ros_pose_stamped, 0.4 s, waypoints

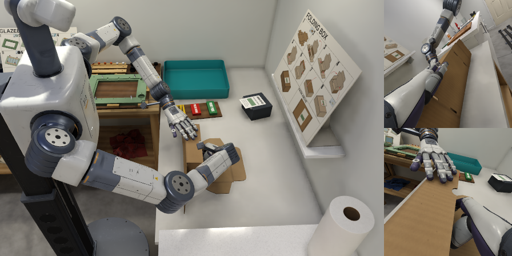R 501 75 843, -42 10 -90, 20 98 1, 68, tips 15 4 125, 24 84 125, 6 90 125, -10 40 66, -22 39 60. L 421 189 887, 18 -33 -93, -40 84 -38, 33, tips 56 -104 74, 27 -148 90, 3 -156 96, -17 -147 95, -39 -123 85. Base. Camera 328 -779 1854, 11 72 -68, 99 -15 1
right_pose: {position: {x: 0.5006, y: 0.0752, z: 0.8428}, orientation: {x: -0.098, y: -0.970, z: -0.028, w: 0.221}}
right_gripper: {position: 0.0682}
right_thumb: {thumb_x: 0.0149, thumb_y: 0.0041, thumb_z: 0.1247}
right_index: {index_x: 0.0237, index_y: 0.0844, index_z: 0.1254}
right_middle: {middle_x: 0.0059, middle_y: 0.0902, middle_z: 0.1254}
right_ring: {ring_x: -0.0097, ring_y: 0.0403, ring_z: 0.0664}
right_little: {little_x: -0.0215, little_y: 0.0389, little_z: 0.0600}
left_pose: {position: {x: 0.4213, y: 0.1891, z: 0.8873}, orientation: {x: -0.219, y: 0.957, z: -0.185, w: 0.052}}
left_gripper: {position: 0.0334}
left_thumb: {thumb_x: 0.0556, thumb_y: -0.1039, thumb_z: 0.0744}
left_index: {index_x: 0.0271, index_y: -0.1483, index_z: 0.0905}
left_middle: {middle_x: 0.0027, middle_y: -0.1563, middle_z: 0.0964}
left_ring: {ring_x: -0.0167, ring_y: -0.1471, ring_z: 0.0950}
left_little: {little_x: -0.0395, little_y: -0.1233, little_z: 0.0847}
base: {forward: 0.0000, left: 0.0000, turn_left: 0.000}

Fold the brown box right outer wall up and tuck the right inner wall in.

right_pose: {position: {x: 0.5367, y: 0.0113, z: 0.8924}, orientation: {x: -0.183, y: -0.970, z: -0.022, w: 0.159}}
right_gripper: {position: 0.0338}
right_thumb: {thumb_x: 0.0155, thumb_y: 0.0222, thumb_z: 0.1232}
right_index: {index_x: 0.0232, index_y: 0.0746, index_z: 0.1245}
right_middle: {middle_x: 0.0059, middle_y: 0.0776, middle_z: 0.1245}
right_ring: {ring_x: -0.0097, ring_y: 0.0404, ring_z: 0.0649}
right_little: {little_x: -0.0214, little_y: 0.0389, little_z: 0.0589}
left_pose: {position: {x: 0.4197, y: 0.1903, z: 0.8741}, orientation: {x: -0.227, y: 0.959, z: -0.166, w: 0.041}}
left_gripper: {position: 0.0177}
left_thumb: {thumb_x: 0.0565, thumb_y: -0.1036, thumb_z: 0.0746}
left_index: {index_x: 0.0262, index_y: -0.1381, index_z: 0.1011}
left_middle: {middle_x: 0.0038, middle_y: -0.1497, middle_z: 0.1049}
left_ring: {ring_x: -0.0202, ring_y: -0.1437, ring_z: 0.0974}
left_little: {little_x: -0.0401, little_y: -0.1227, little_z: 0.0847}
